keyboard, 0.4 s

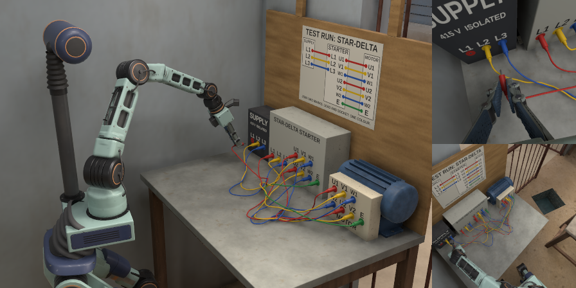R 78 847 2061, 44 87 21, 44 0 -90, 12. Base. Camera 949, 0 38 92, 100 1 0

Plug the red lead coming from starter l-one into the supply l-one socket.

> d2 f1 w5 q1 x12
